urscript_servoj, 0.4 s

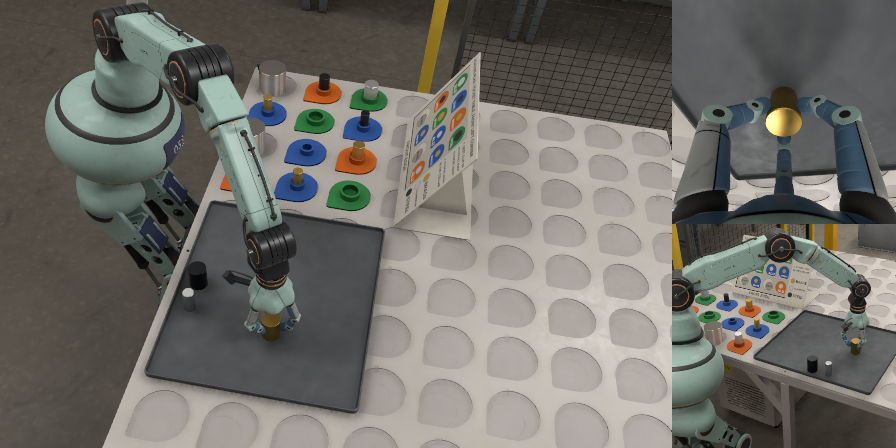R joints 47 61 62 7 51 -104, 417 -480 48, 0 0 -100, 61 79 0, 33, tips 0 -25 146, 21 13 146, -21 13 146. Torso joints 278. Base. Camera 595 -1305 1292, -5 67 -74, 98 16 7
servoj([0.8198, 1.0730, 1.0847, 0.1255, 0.8945, -1.8076])
rq_move(195)
set_thumb([0.000, -0.025, 0.146])
set_index([0.021, 0.013, 0.146])
set_middle([-0.021, 0.013, 0.146])
set_torso([0.278])
set_base([0.000, 0.000, 0.0000])

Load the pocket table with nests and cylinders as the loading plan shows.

servoj([0.7812, 0.9974, 1.2064, 0.1256, 0.8437, -1.7734])
rq_move(222)
set_thumb([0.000, -0.003, 0.135])
set_index([-0.006, -0.004, 0.128])
set_middle([0.004, -0.003, 0.130])
